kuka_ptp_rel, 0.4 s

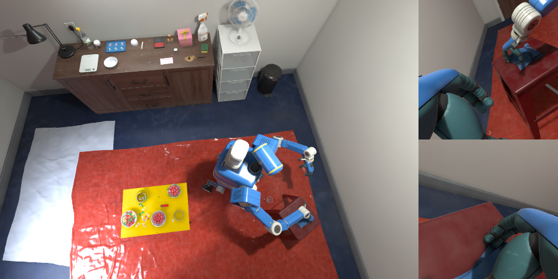R joints 60 29 -70 69 34 -58 76, 693 -69 -2, 0 8 -100, 99 -17 -1, 71, tips 15 4 125, 21 88 125, 4 91 125. L joints 18 39 9 122 65 -98 6, 486 243 207, -10 -18 -98, -87 50 0, 52, tips 15 -13 124, 21 -80 125, 4 -80 125. Torso joints 272. Base. Camera -135 -396 1821, -15 32 -94, 90 43 0

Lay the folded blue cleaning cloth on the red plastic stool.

R: PTP_REL {A1 0.82, A2 0.08, A3 -1.38, A4 0.28, A5 0.35, A6 -0.44, A7 2.13}
R: GRIP(63.7)
R: SET_thumb({thumb_x -0.4, thumb_y 7.1, thumb_z 0.0})
R: SET_index({index_x 0.1, index_y -5.6, index_z 0.0})
R: SET_middle({middle_x 0.0, middle_y -2.9, middle_z -0.2})
L: PTP_REL {A1 0.08, A2 0.03, A3 0.02, A4 0.00, A5 0.05, A6 -0.06, A7 0.06}
L: GRIP(52.1)
